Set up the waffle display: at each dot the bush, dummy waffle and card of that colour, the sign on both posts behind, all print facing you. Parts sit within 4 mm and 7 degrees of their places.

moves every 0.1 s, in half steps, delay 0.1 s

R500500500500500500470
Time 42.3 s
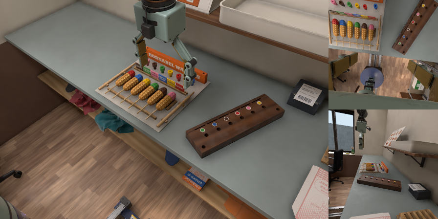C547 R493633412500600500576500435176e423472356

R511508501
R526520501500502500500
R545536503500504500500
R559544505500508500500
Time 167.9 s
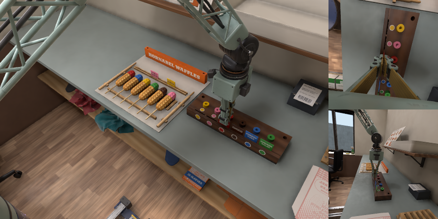C547 R548691410500600500564500576012e475522369

hold
hold
hold
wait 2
R500480500
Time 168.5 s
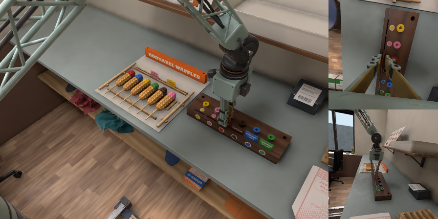C547 R548691410500600500564500576015e475522369

R497458501
R489444510
R477450527
R457464551
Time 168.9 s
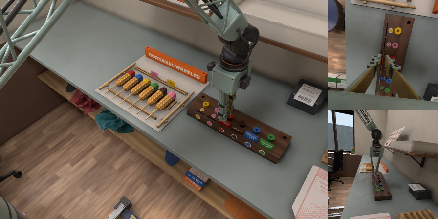C547 R546681413500600501564499576015e470515369

R439480571
R432494581
R430500580
R430504580
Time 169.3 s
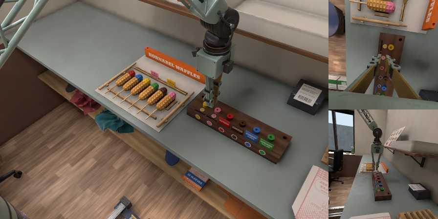C547 R532678429501600500565500576015e462513379

R430502580
R430502580
R430502580
R430504580
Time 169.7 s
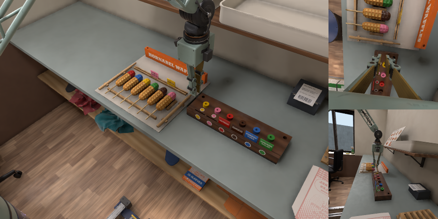C547 R519678444501600500565500576015e455513387

R432504581
R433502579
R431502579
R430502580
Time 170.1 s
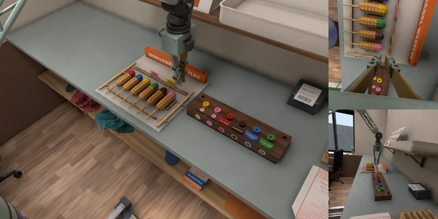C547 R503679464501600499565500576015e444514401

R430502580
R430502580
R430502580
R433506579
